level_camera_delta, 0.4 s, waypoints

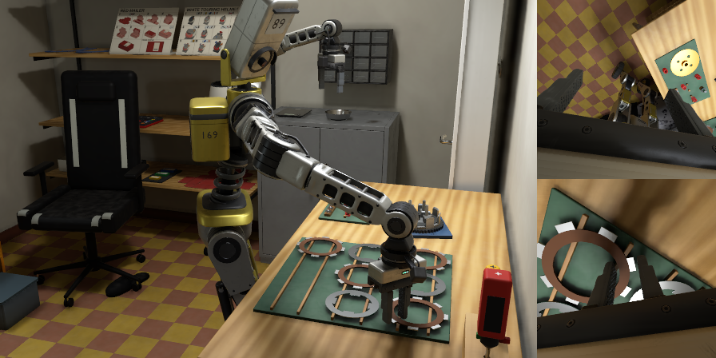R 251 610 995, 1 100 0, -89 1 -45, 29. L 222 289 2011, 0 100 0, 46 0 -89, 110. Base. Camera 640, 0 30 95, 100 1 0

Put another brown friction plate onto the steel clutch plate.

R499503500500501500481 L500500500 B500500500
